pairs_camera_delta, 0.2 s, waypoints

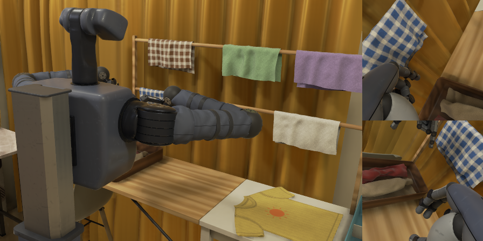R -91 51 1456, -14 93 34, -20 -36 91, 33, tips 15 23 124, 24 71 125, 6 71 125, -10 41 66, -21 39 59. L -239 -27 1635, 4 95 31, -93 15 -34, 71, tips 15 12 123, 16 -106 124, 6 -44 75, -10 -40 66, -21 -40 59. Base. Camera 680, 4 -96 -28

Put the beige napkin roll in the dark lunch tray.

R: grip=+6 thumb thumb_x=+0 thumb_y=-9 thumb_z=+1 index index_x=-2 index_y=+12 index_z=+2 middle middle_x=+0 middle_y=-10 middle_z=-7 little little_x=+0 little_y=+0 little_z=+0 | L: grip=-1 thumb thumb_x=+0 thumb_y=+0 thumb_z=+0 index index_x=+0 index_y=+0 index_z=+0 middle middle_x=+0 middle_y=+0 middle_z=+0 ring ring_x=+0 ring_y=+0 ring_z=+0 little little_x=+0 little_y=+0 little_z=+0 | base forward=+0 left=+0 turn_left=+0.0
